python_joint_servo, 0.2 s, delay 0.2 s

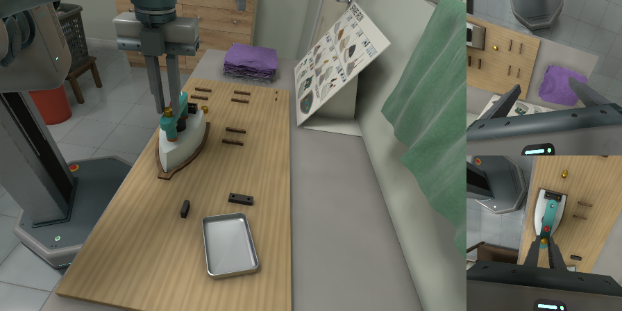R joints -21 108 39 127 113 -92 157, 407 -418 158, 0 0 -100, 94 -35 0, 20. L joints 119 5 -99 61 -62 98 -124, 660 -14 263, 0 0 -100, 0 100 0, 128. Torso joints 539. Base. Camera 393 -882 448, 24 69 -68, 96 -28 6
right.servo_j([-0.374, 1.894, 0.683, 2.208, 1.977, -1.614, 2.738])
right.gripper.move(0.020)
left.servo_j([2.079, 0.088, -1.733, 1.070, -1.074, 1.717, -2.165])
left.gripper.move(0.128)
torso.move(0.539)
base.move(0.000, 0.000, 0.000)

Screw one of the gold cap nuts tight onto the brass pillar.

right.servo_j([-0.376, 1.888, 0.676, 2.215, 1.970, -1.609, 2.760])
right.gripper.move(0.035)
left.servo_j([2.080, 0.090, -1.733, 1.072, -1.073, 1.717, -2.164])
